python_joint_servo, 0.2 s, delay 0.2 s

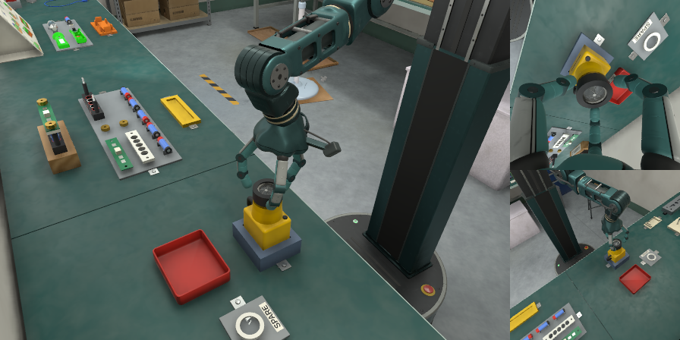R joints -16 48 33 4 -109 9, 569 139 154, 21 2 -98, 97 12 21, 66, tips 0 -41 152, 36 21 152, -36 21 152. Torso joints 840. Base. Camera 866 609 636, -39 -68 -62, -87 49 1
arm.servo_j([-0.274, 0.831, 0.583, 0.069, -1.895, 0.158])
arm.gripper.move(0.066)
arm.move_thumb(0.000, -0.041, 0.152)
arm.move_index(0.036, 0.021, 0.152)
arm.move_middle(-0.036, 0.021, 0.152)
torso.move(0.840)
base.move(0.000, 0.000, 0.000)

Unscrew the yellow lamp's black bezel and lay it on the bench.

arm.servo_j([-0.242, 0.758, 0.736, 0.417, -1.737, 1.059])
arm.move_index(0.036, 0.020, 0.152)
arm.move_middle(-0.036, 0.020, 0.152)
